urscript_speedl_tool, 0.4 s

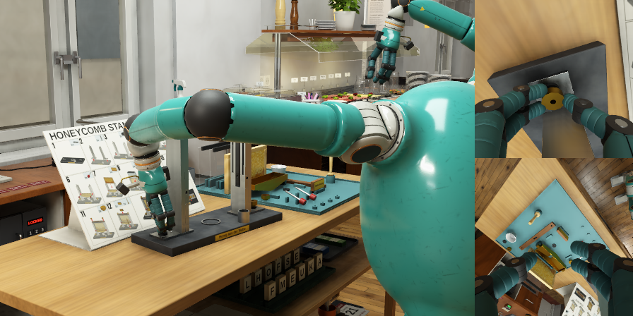R 421 113 1881, -29 95 11, 27 18 -95, 38, tips 0 -28 145, 12 27 147, -12 27 147. L -176 425 1371, 16 97 17, -46 -8 88, 17, tips 0 18 145, 12 -15 145, -12 -16 146. Base. Camera 480, 0 19 98, 100 0 0

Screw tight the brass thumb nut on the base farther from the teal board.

speedl(in_tool([0.000, 0.000, 0.000, 0.00, 0.00, 0.00]), a=5) # right
rq_move(177) # right
set_thumb([0.000, 0.000, 0.000]) # right
set_index([0.000, 0.000, 0.000]) # right
set_middle([0.000, 0.000, 0.000]) # right
speedl(in_tool([-0.001, 0.001, 0.000, 0.00, -0.01, 0.88]), a=5) # left
rq_move(206) # left
set_thumb([0.000, 0.020, 0.003]) # left
set_index([0.000, -0.017, 0.002]) # left
set_middle([0.000, -0.017, 0.002]) # left
set_base([0.000, 0.000, 0.000])
